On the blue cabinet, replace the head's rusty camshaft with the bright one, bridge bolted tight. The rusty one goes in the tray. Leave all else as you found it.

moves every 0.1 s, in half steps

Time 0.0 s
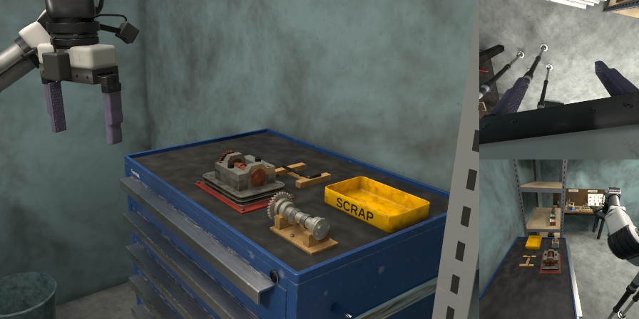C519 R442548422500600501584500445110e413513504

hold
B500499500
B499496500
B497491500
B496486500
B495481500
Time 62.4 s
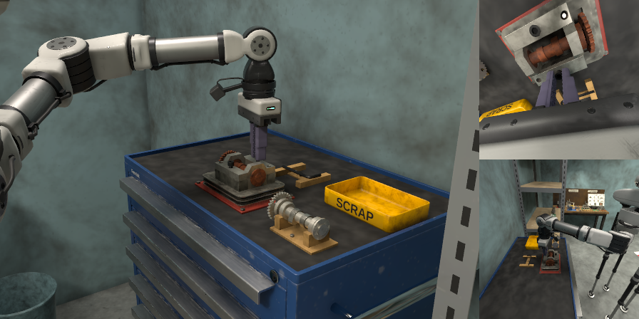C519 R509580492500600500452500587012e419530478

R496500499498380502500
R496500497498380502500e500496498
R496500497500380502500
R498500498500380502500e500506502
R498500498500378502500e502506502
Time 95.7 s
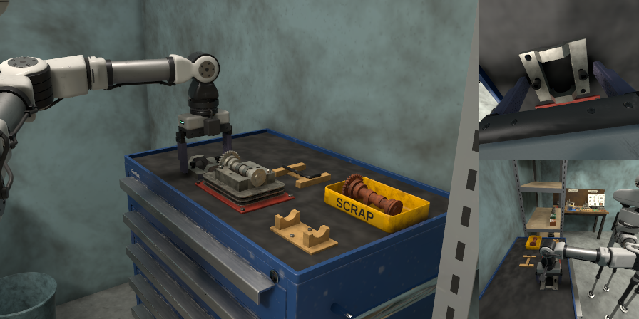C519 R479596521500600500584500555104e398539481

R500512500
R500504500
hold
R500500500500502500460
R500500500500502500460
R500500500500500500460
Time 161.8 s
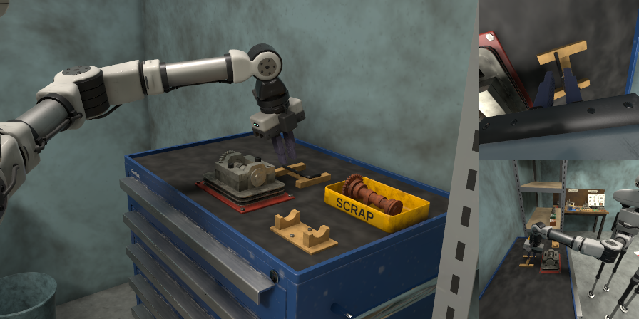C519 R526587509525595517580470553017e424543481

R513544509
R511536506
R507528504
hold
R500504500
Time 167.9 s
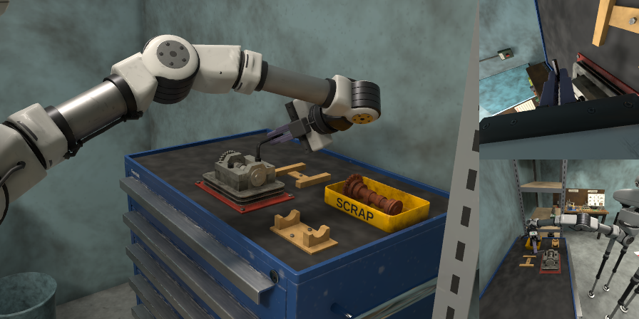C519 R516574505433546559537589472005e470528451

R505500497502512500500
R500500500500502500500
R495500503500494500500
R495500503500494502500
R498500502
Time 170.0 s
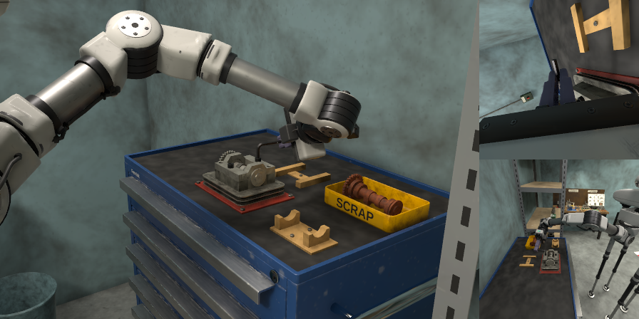C519 R522574500471545584518589459005e455519458

R512502472498534500500e464488517
R510502469498534502500e461496523
R508502469498534502500e460504527
R507502467498534502500e458508526
R503502466498534502500e456510528
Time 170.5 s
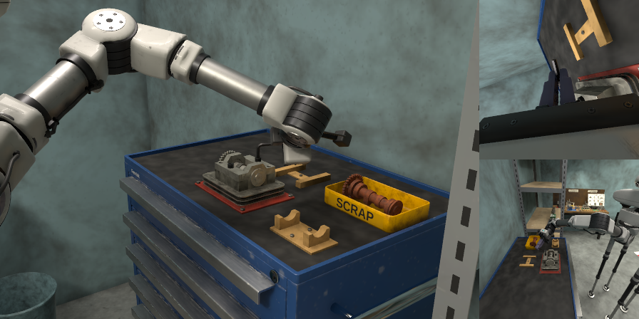C519 R524574495498545589505589455005e444518465

R501502464498534502500e456514528
R499502463498534502500e453518530
R498502461498534502500e452520527
R496502460497532504500e451512521
R493504462497532504500e453514519
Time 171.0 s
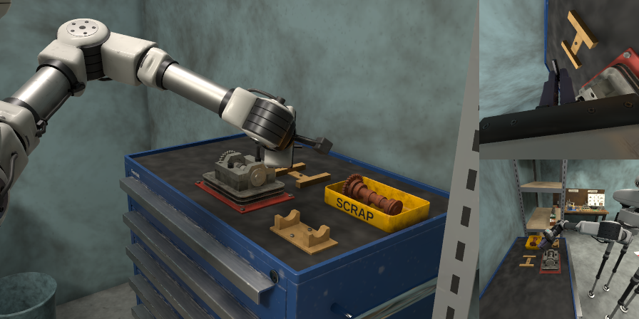C519 R524574490526544586490590457005e430522472

R491502464498524502500e462518517
R492502470498514502500e477518514
R493502474497506504500e493510507
hold
hold
hold
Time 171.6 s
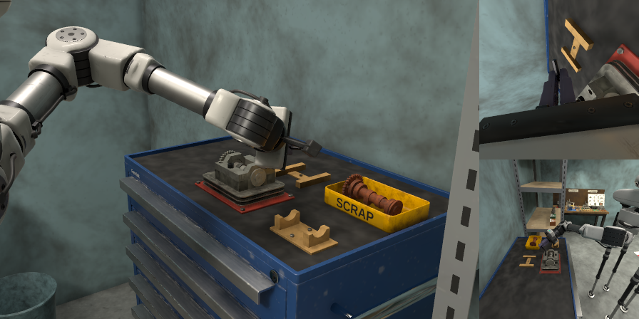C519 R524574489534544583486590458005e424525475

R497502495498490502500
R500502508500480500500
R500502508500482500500
R501502504
R502498502
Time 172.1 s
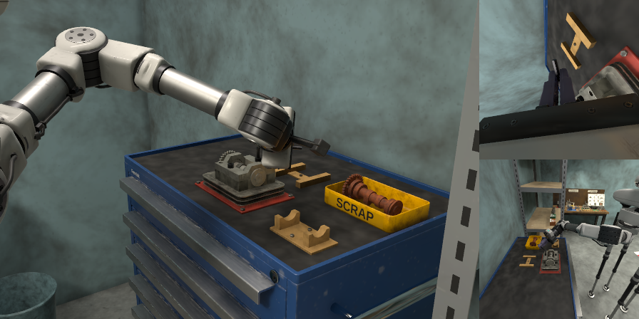C519 R524574490526544586490590457005e429526474

R502496502
R502494500
R500494500
R500494500
R500494500
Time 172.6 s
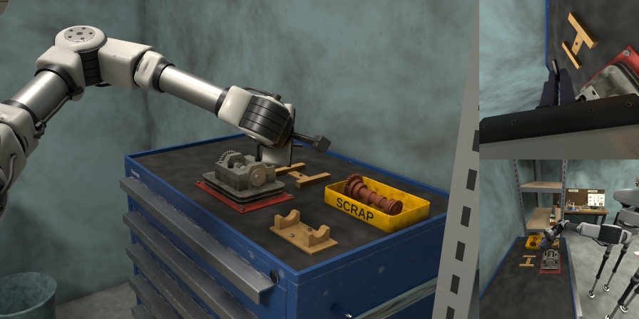C519 R524572490526544586490590457005e428525474

hold
hold
R500500502
hold
R500498500
R498488502498496500500
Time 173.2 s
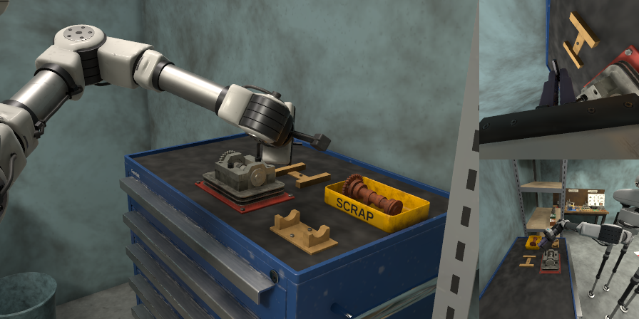C519 R524572490525545586490589456005e428525474

R493478503496490501500
R485478503492482500500
R479488504488474500500
R476496506488468500500e521510498
R476500506487466502500
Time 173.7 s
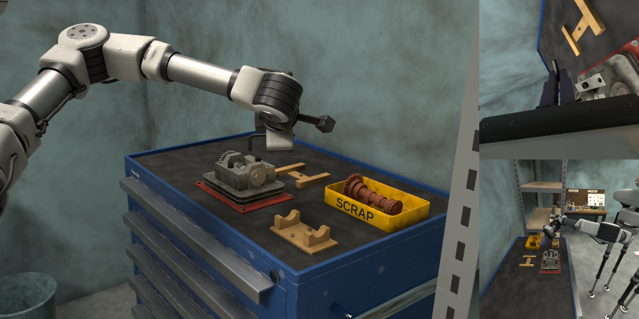C519 R519568491507553585501585447005e431524473

R476500506491466502500
R476500506494464501500
R476502506496464501500
R476502506497466504500e527498489
R475498505499466504500e525492487
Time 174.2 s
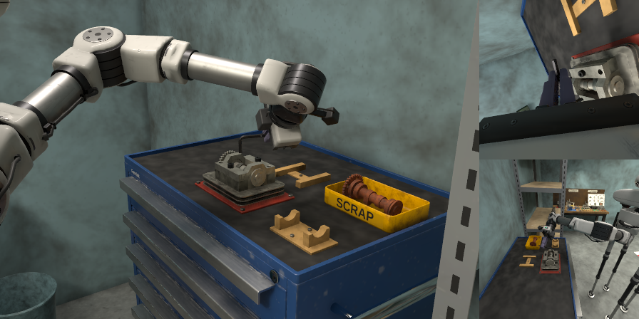C519 R513568493479557580517582446005e438525471

R475496505502464502500e527480479
R476498506505466503500e531466469
R476498506507466505500e532458463
R477496504509466506500e534460460
R477498504509468506500e534466460
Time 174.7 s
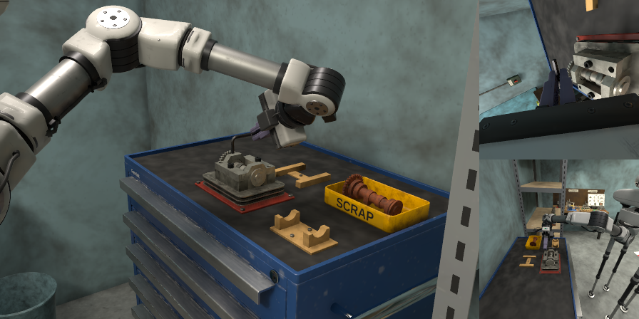C519 R506568494452551572529586459005e446517463

R483500503509472504500e534476464
R491504502509478504500e530488471
Re520496483
hold
hold
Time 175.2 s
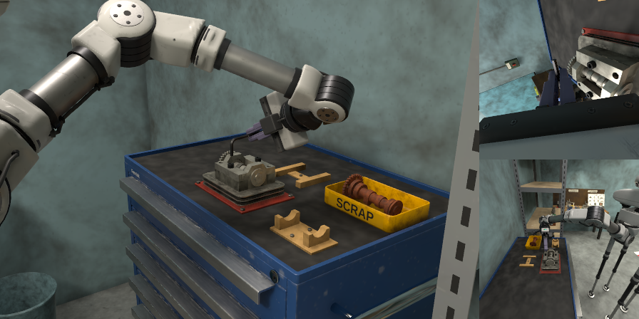C519 R505568495442546567532589467005e453514457

hold
hold
R496508501500492500500e507504497
R492516500498486500500e514504493
R496518499498488500500e513506494
R498514500500494500500
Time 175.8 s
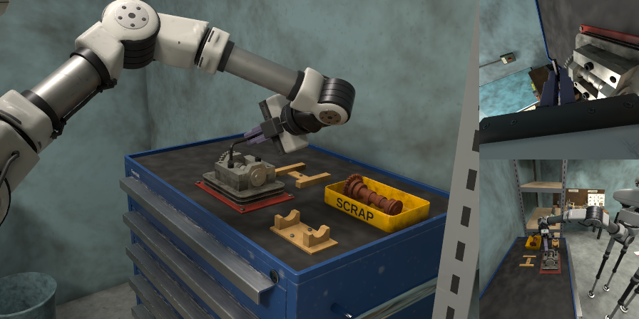C519 R504571495438547563534588468005e455514456

R498510502500496500500
R497506504
R499506504
hold
R500504502500502500500
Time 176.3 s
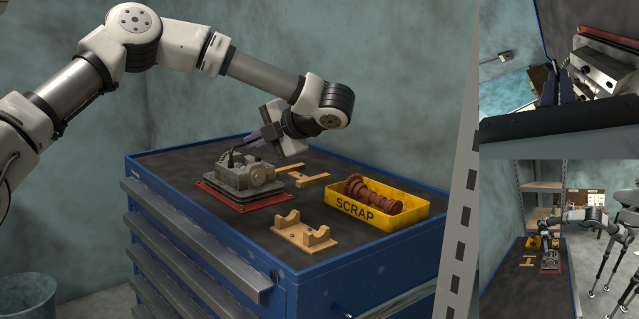C519 R503573495437547562535588469005e455516456

R500504500500504500500
R502504498500506500500
R505504497500510500500
R505502497500514500500
R505500497500512500500
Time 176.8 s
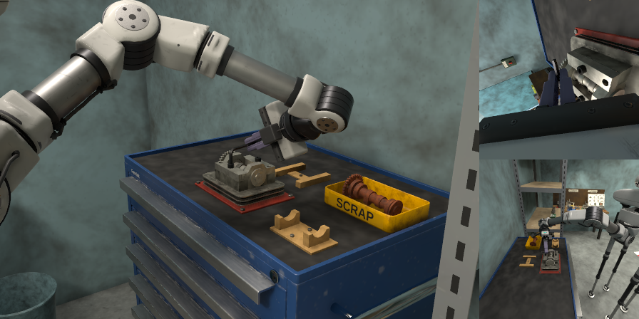C519 R504574495441547566533588466005e454515456

R502500500500502500500
R498500502500494500500
R498500502
hold
hold
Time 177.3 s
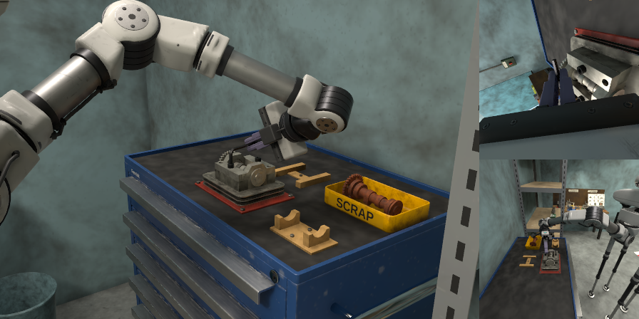C519 R504574495441547565533588467005e454515456

R500500502500498500500
R500502502500496500500
R500502500500500500500
R502500498500506500500
R505498495500510500500
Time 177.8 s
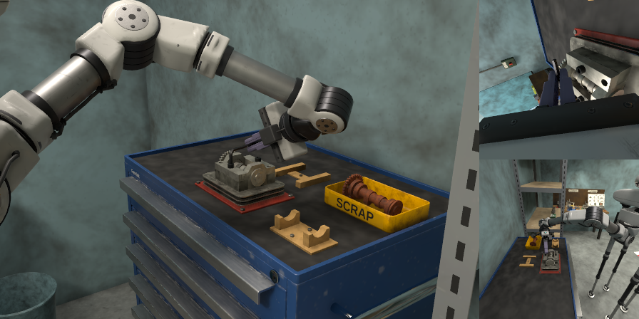C519 R504574495441547566532588466005e454515456

R507500493500514500500e489496504
R510500490500522500500e482496511
R515500485500530500500e475494513
R516500481498534500500e471494515
R514500480498534500500e471496515
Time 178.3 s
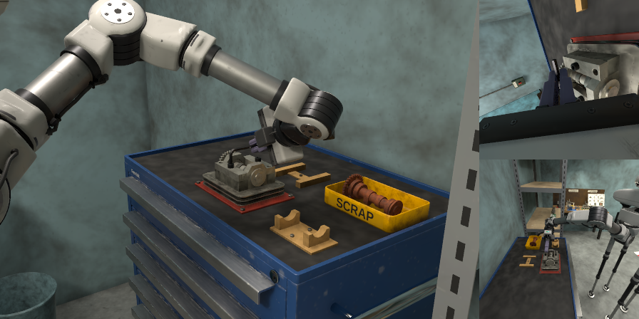C519 R507574492459547578524588460005e449513459

R512500478498534500500e469496514
R513500476498534502500e469496514
R511500474498534502500e469496514
R510500471498534502500e467496514
R508500471498534502500e465498513
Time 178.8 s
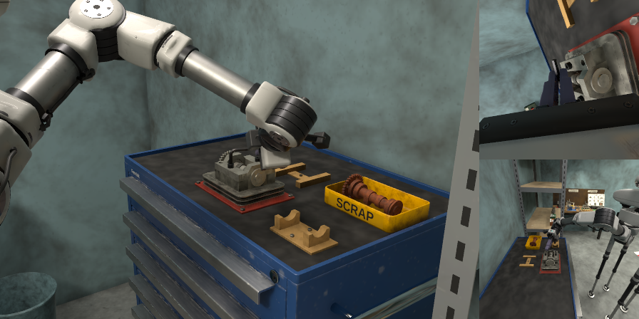C519 R509574488485546587510589455005e440512463

R506500469498534502500e462498515
R504502468498534502500e459506521
R503502466498534502500e457514524
R499502465498534502500e454520528
R497502465498534502500e451526529
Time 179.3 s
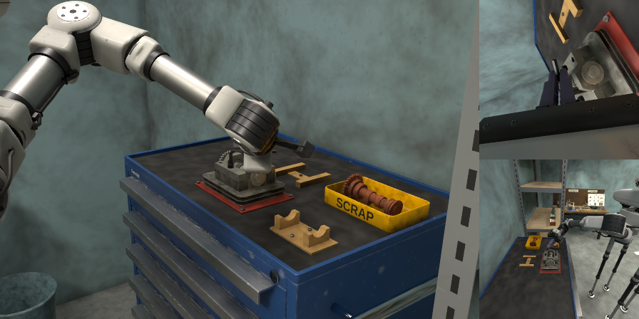C519 R510574483513546588495589454005e428515469

R495502464496534501500e448530528
R493502464496534501500e446532526
R491500464498534502500e443522519
R489500463498532502500e444524517
R488500467498524502500e456528516
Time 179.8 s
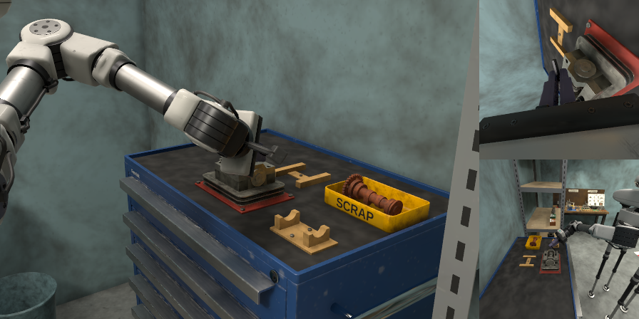C519 R510574478538546580482589458005e413522475

R487500471497516504500e473524511
hold
hold
hold
R497500495500490502500
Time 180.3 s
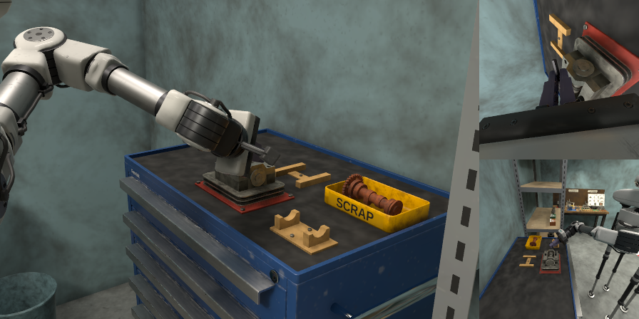C519 R509574478541546578480589458005e409525477

R502500509500480500500
R502500509500484500500
hold
R502498502
R500496500
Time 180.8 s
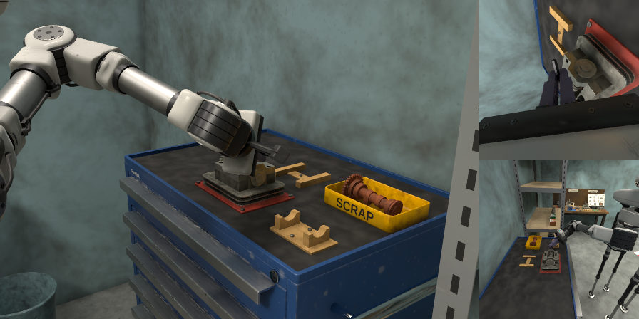C519 R510574479534546582483589457005e414525476

R500494500
R500496500
R500494502
R500494500
R500496500
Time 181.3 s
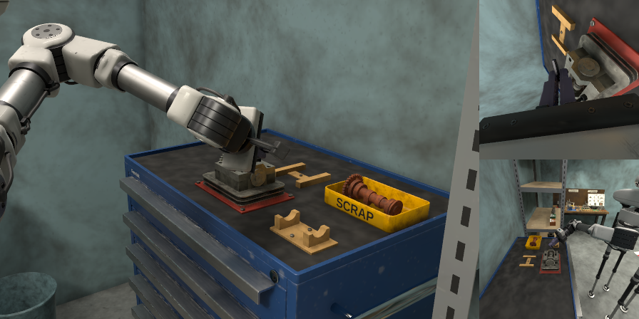C519 R510572479534546582483589457005e414524476

hold
hold
R502484502498498498500
R503470507493496493500e492504500
R507472514487490485500
R510484520482486480500
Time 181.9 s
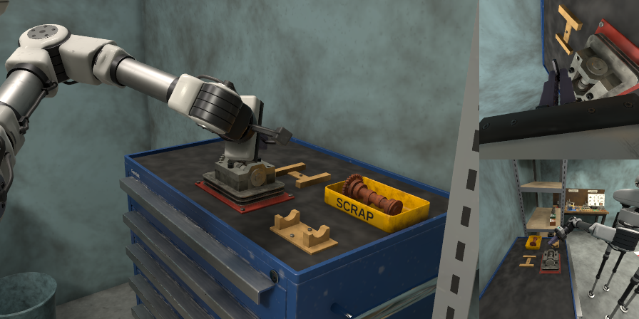C519 R511568480534549580490587452005e412525477

R514494523480484476500
R514500523478484475500
R511502525478482475500
R512502523478482475500
R514504523478482477500e504536511
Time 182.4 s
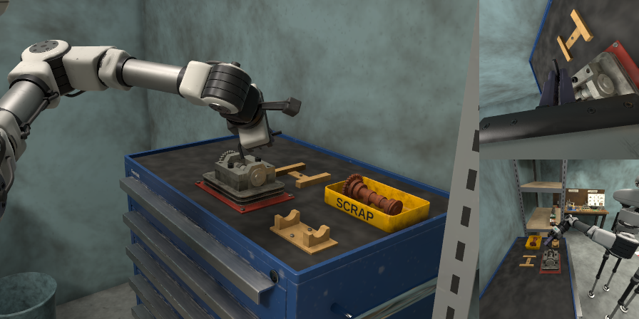C519 R514567487534557575518575436005e412532479

R514504523480482478500e504538511
R514504523480480478500
R512504523478480477500
R512502523478480479500
R512502523480480480500
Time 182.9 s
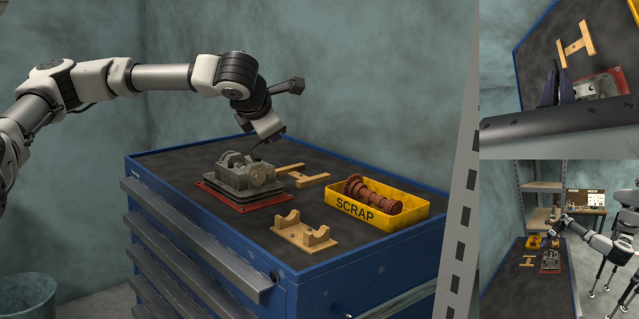C519 R518568493533565569544554428005e413541481

R514502521480478480500
R514504521480478480500
R514504523480478480500
R514506523480478480500e516530503
R514506523479476482500
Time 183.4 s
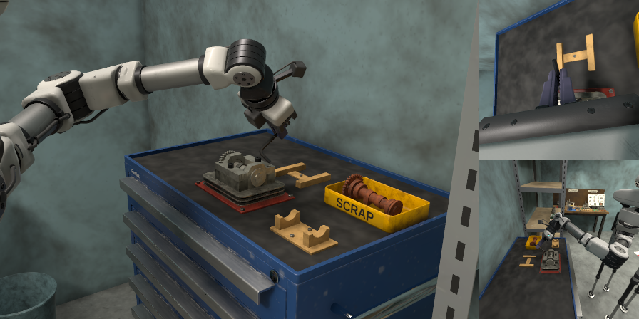C519 R521569499532572562566530431005e416547482

R514506523479476482500
R512502521479476482500
R510504520479476484500
R511506518481476484500
R511508516481474484500
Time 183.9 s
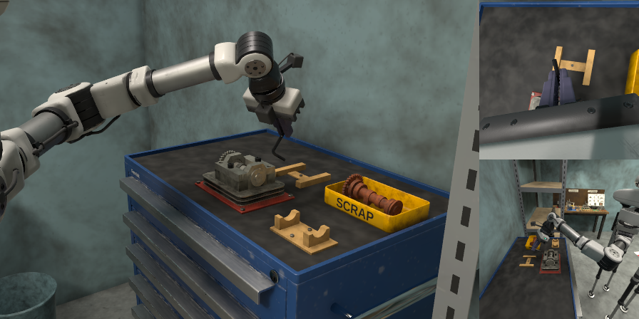C519 R525570505531578554583505445005e421552482

R509510516479474484500
R509510516478474486500
R507512514480474486500
R508514512480472486500e519524498
R506514511480472486500
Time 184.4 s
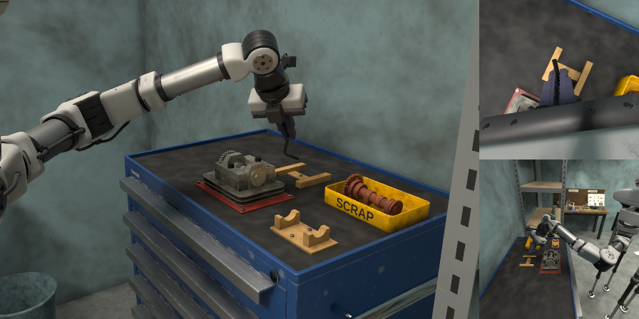C519 R527573509530584546594484469005e425557482

R506516509480472488500
R504516509480472488500
R505518507480472488500
R505520505480472490500
R503522505482472490500
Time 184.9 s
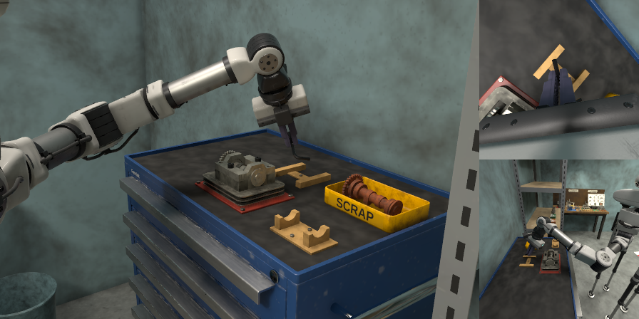C519 R528578511528589537595470499005e429561481

R501522504482470490500
R502522502481470492500
R502524500479470492500
R502526498481470492500
R500528498481470492500
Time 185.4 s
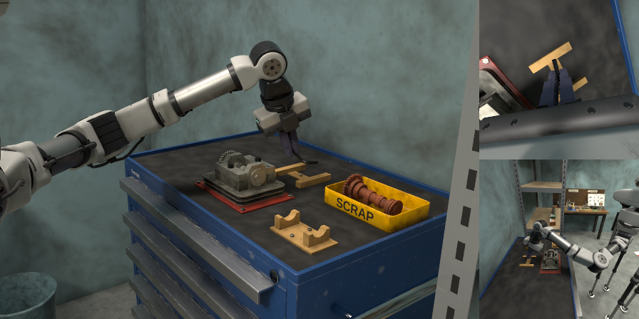C519 R529585511526592528589466531005e431566480

R500528498481472494500
R498524498483474495500e509522496
R498518498489480496500
R500510498494490499500
R500502500498496500500
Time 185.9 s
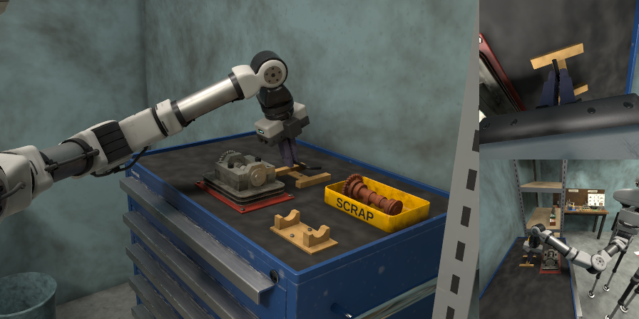C519 R529590511525594521579467552005e433570479

R500500500
hold
R500502500
R500512502
R500522502
